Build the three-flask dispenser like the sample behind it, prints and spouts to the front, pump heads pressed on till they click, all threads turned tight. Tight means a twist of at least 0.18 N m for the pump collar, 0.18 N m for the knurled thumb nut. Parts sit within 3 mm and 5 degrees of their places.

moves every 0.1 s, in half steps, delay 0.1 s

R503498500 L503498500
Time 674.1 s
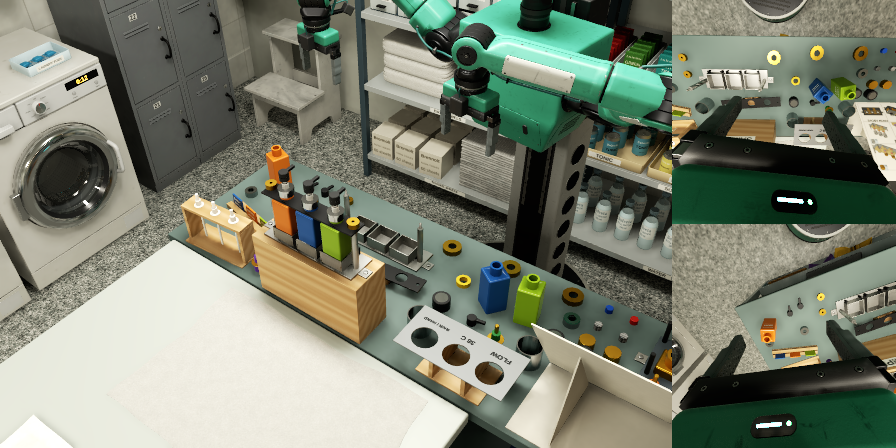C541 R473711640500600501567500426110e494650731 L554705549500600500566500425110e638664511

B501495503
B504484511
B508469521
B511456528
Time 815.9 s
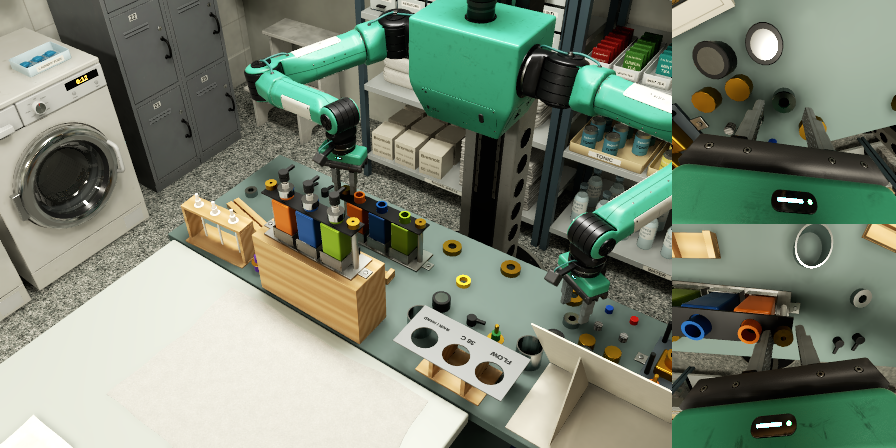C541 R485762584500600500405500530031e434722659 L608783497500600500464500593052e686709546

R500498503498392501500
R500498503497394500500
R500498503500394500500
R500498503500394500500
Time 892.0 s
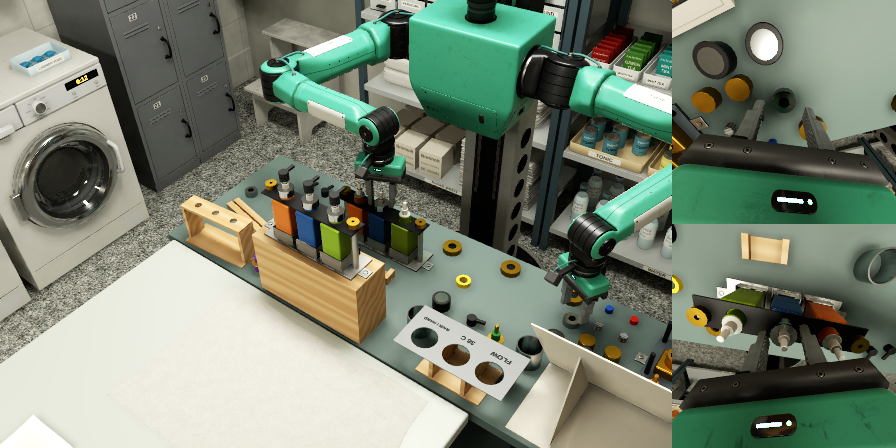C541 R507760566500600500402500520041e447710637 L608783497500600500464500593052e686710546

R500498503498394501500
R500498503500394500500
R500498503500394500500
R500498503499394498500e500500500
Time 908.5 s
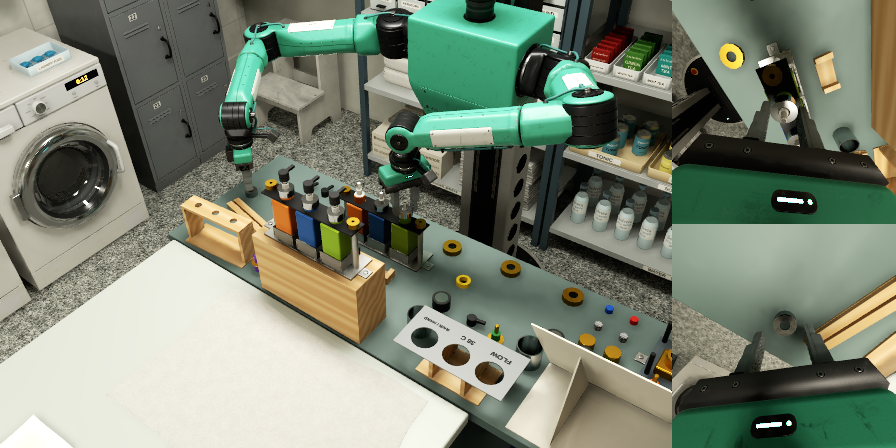C541 R416783625500600501516501401052e426722718 L521756556500600500407500464035e608681529

L503508500
hold
L503502500
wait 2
L503502500500542500500
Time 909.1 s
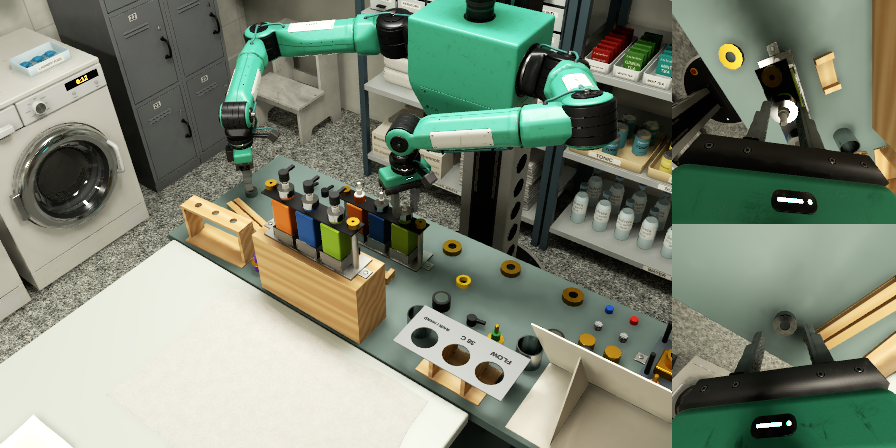C541 R416783625500600501516500401052e426722718 L521757556500600500407500464035e608682528

L503502500498586501500
L503502500498606501500
L503502500500606500500e497518495
L503502500500606500500
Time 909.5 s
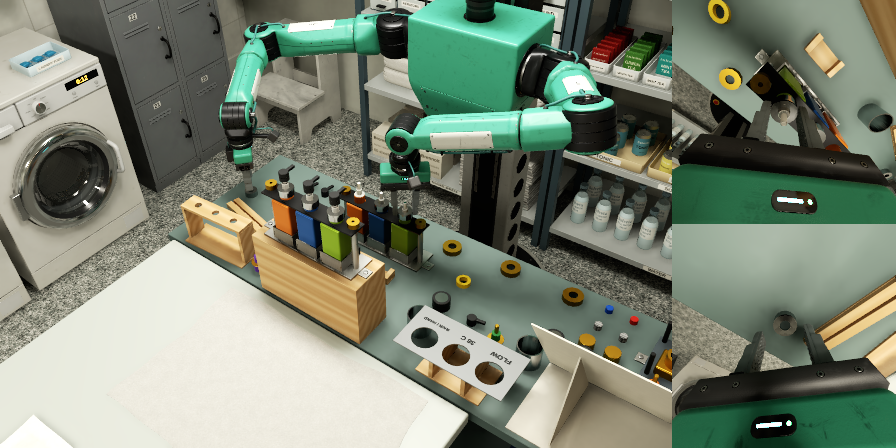C541 R416784625500600501516501401052e426722718 L521758556500600500401500512035e608685528

L503502500500608500500
L504502502501608502500
L503502500501608502500e504518495
L503502500501608502500
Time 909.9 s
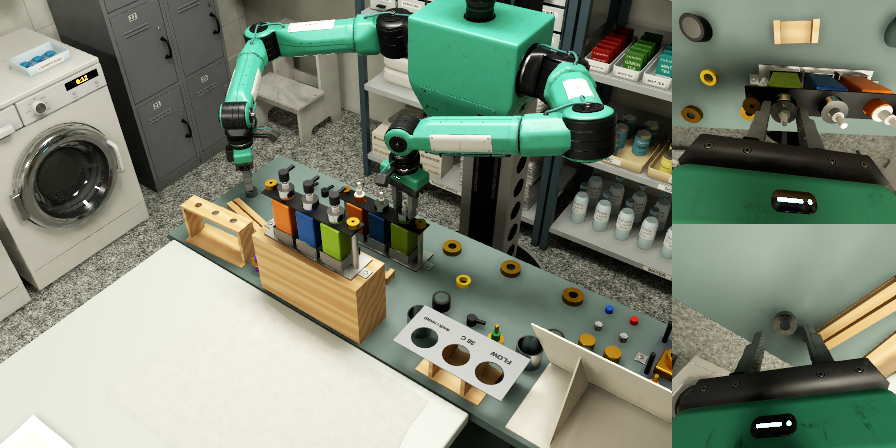C541 R416784625500600501516500401052e426722718 L521758556501600500438501578035e609688527

L504502502500606500500
L504502502500608500500
L504502502501608502500e502516496
L503502500503606500500
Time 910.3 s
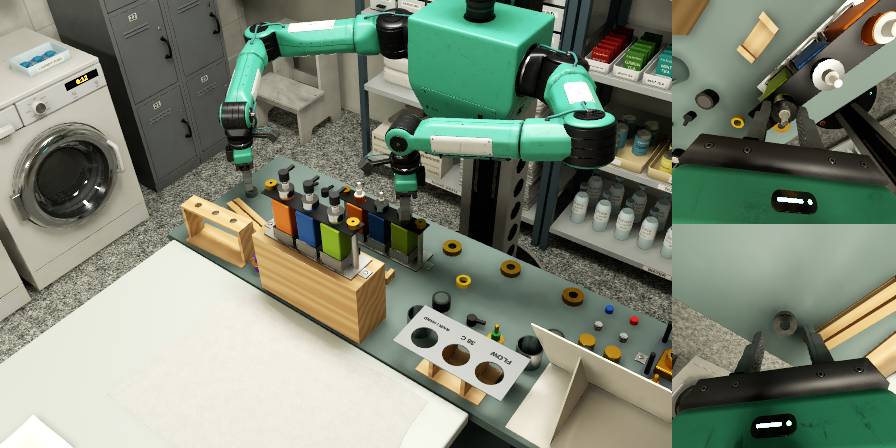C541 R416783625500600501516501401052e426722718 L521758556500600499521501598035e609692526

L502504503502606499500
L502502503500606500500
L504504502500608500500e496516498
L504504502502608499500
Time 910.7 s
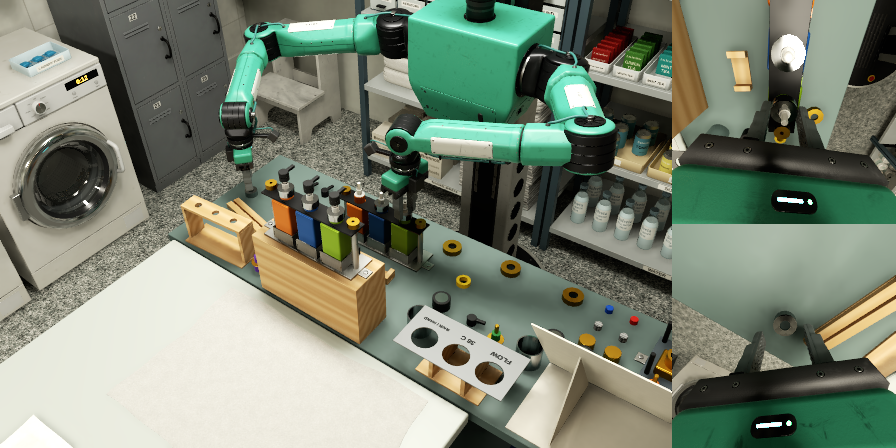C541 R416783625500600501516500401052e426722718 L521758556500600499577501563035e609694525

L504504502502608499500
L504504502500606500500e499510498
L504504502500606500500
L504504502502608499500
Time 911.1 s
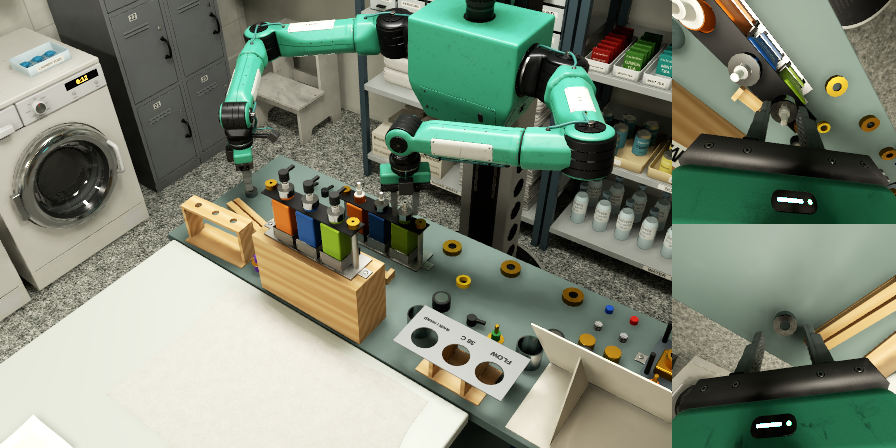C541 R416784625500600501516501401052e426722718 L521758556500600500600500491035e609696525

L504504502502608499500
L504504502500608500500
L504504502500606500500e497508500
L504504502500608500500
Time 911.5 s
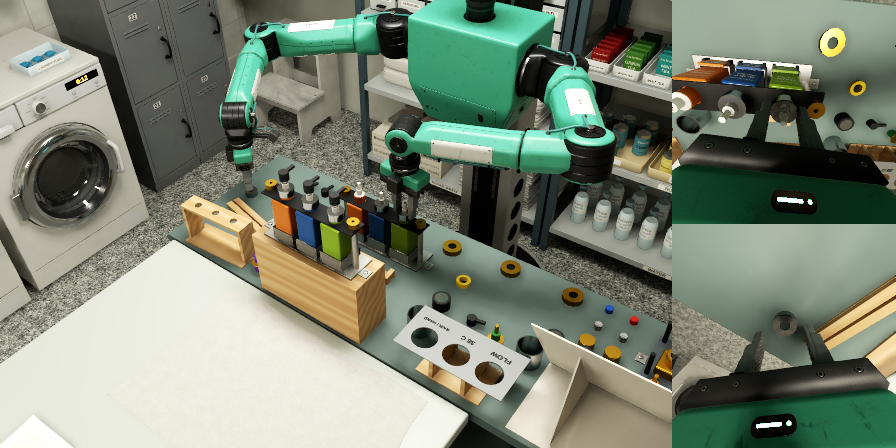C541 R416784625500600501516501401052e426722718 L521758556500600500564500424035e609699524

L504504502500600500500
L506504501500564500500
hold
L504502502500506500500
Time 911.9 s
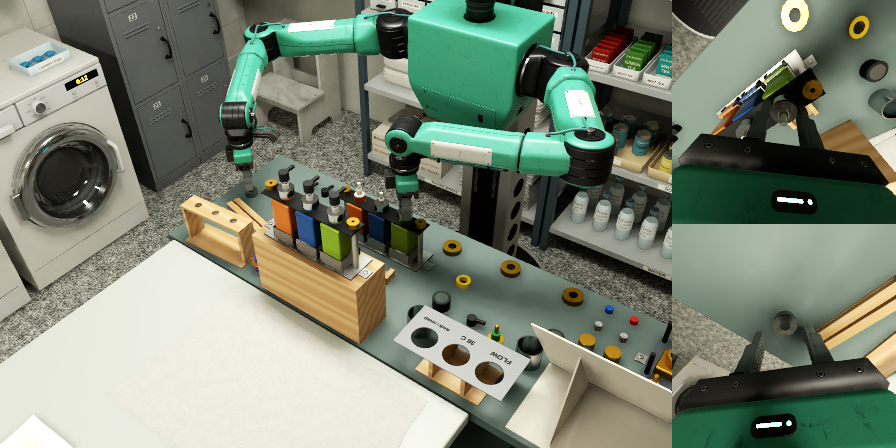C541 R416783625500600501516500401052e426722718 L521758556500600500504500400035e609700524

hold
hold
L503498500
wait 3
L503498500500500500510
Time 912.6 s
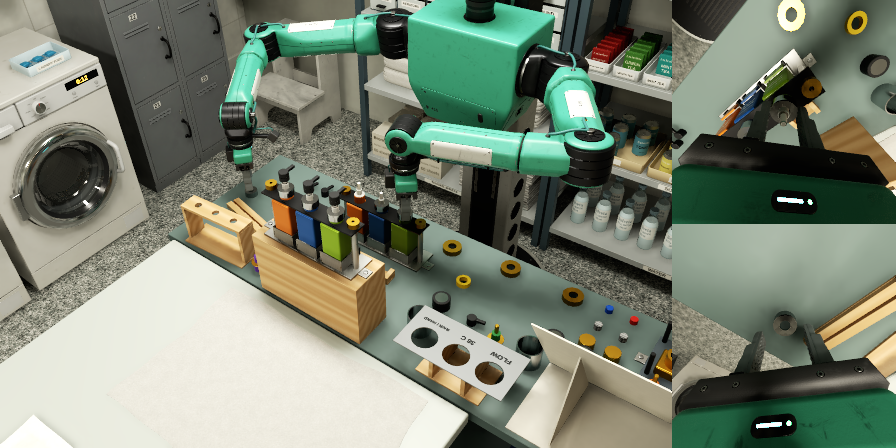C541 R416783625500600501516501401052e426722718 L521758556500600500502500400035e609700524

L503498500500500500507
L503498500500496500500
L503500500500464500500
L506502501500422500500
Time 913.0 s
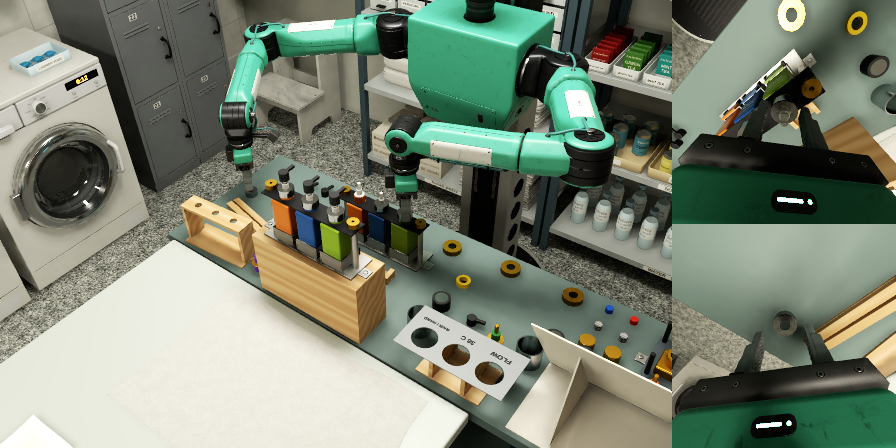C541 R416783625500600501516500401052e426722718 L521758556500600500506500400042e609700524

L506502501500398500500
L503500500500390500500e498490501
L503500500500390500500
L503498500500390500500
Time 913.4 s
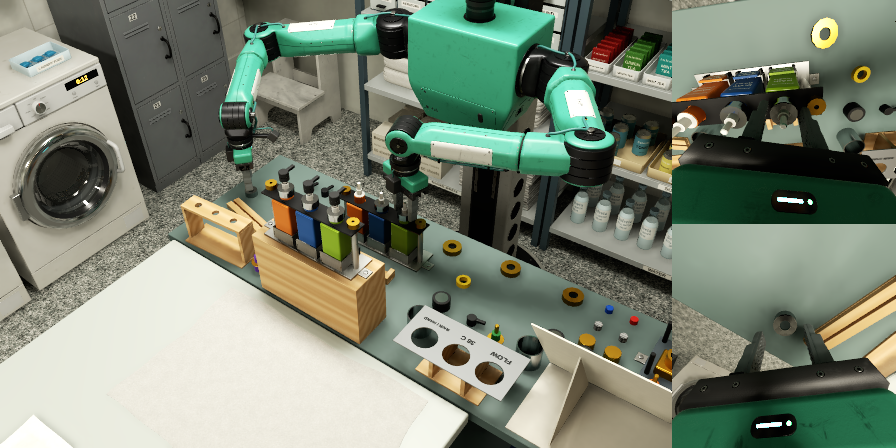C541 R416783625500600501516501401052e426722718 L521759556500600500565500424042e609699524

L503500500500392500500e497490502
L503498500501392502500
L503498500501390502500
L503498500500390500500e497490502
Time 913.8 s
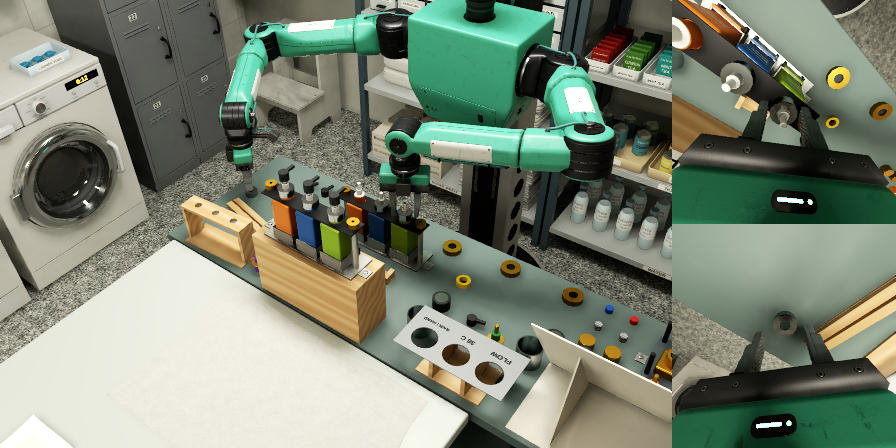C541 R416784625500600501516501401052e426722718 L521759556500600500600500494042e609697525

L503498500500390500500
L503498500500392500500
L503500500500390500500e497488502
L503498500500390500500
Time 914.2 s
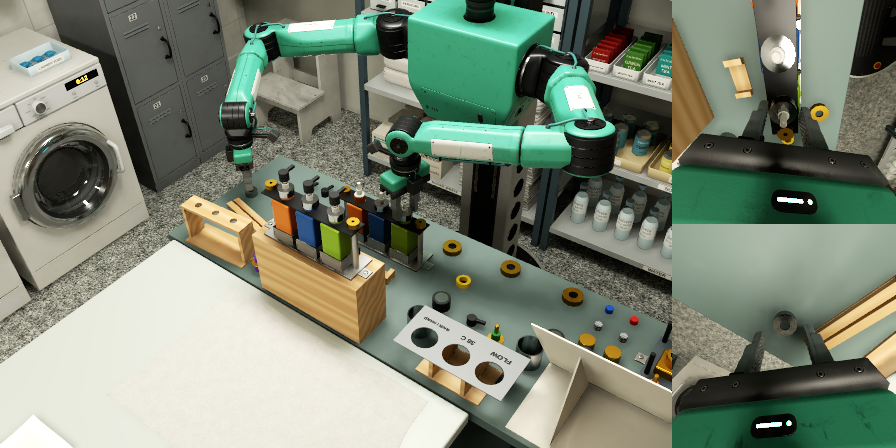C541 R416784625500600501516501401052e426722718 L521759556500600500574500567042e609695525

L503498500500390500500
L503500500500392500500e495490503
L503498500498392501500
L501498502498390501500
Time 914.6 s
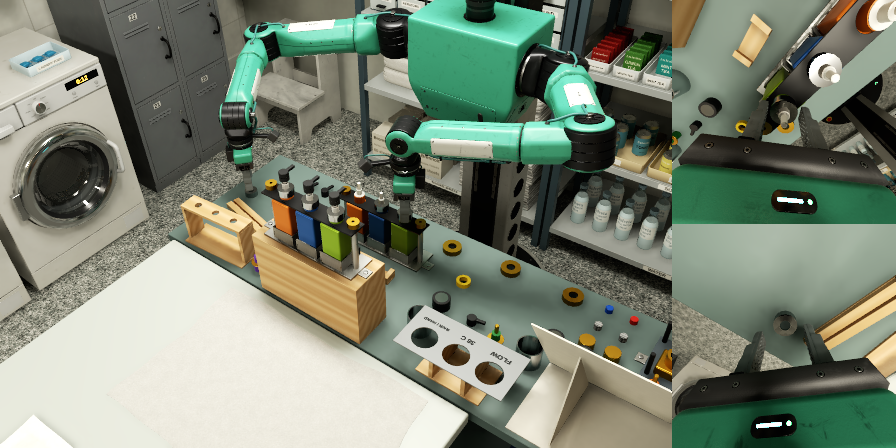C541 R416784625500600501516501401052e426722718 L521759556500600500492500600042e609691526

L503498500500390500500e493486505
L503498500500390500500
L503498500500390500500
L503500500501392502500e496484505
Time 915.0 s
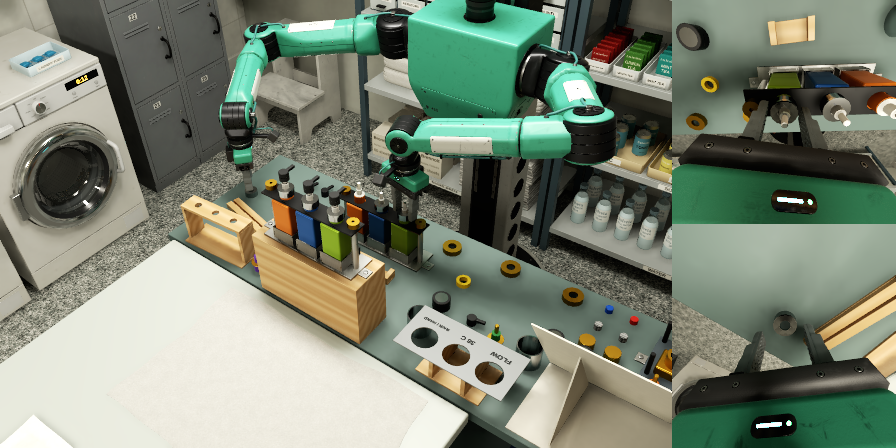C541 R416783625500600501516501401052e426722718 L521759556500600500423501563042e608688527

L503498500501392502500
L503498500500392500500
L503498500500390500500
L503498500500392500500e495480506
